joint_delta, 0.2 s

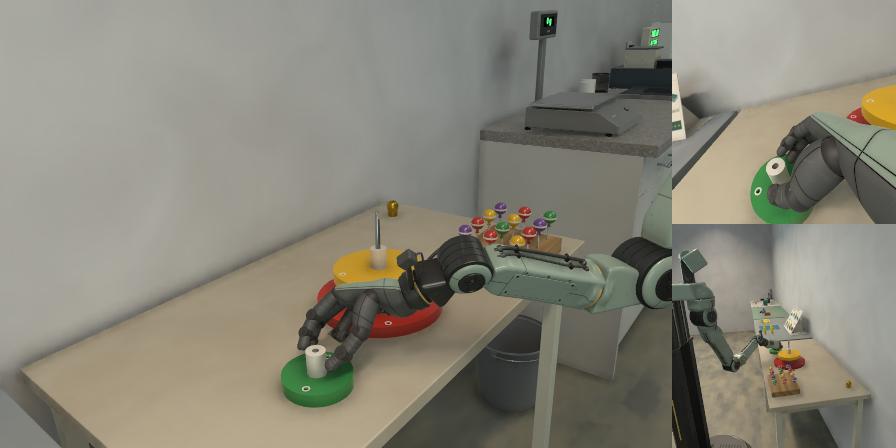R joints -67 20 88 -24 -54 90, 407 657 55, 1 76 -64, 100 -2 0, 45, tips 19 24 149, 30 88 150, 8 88 150, -13 49 79. Torso joints 573. Camera -224 1068 547, 76 -55 -35, -60 -80 -6

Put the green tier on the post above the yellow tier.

R497507479492512511482t500510500i500489500m500490500r500500500
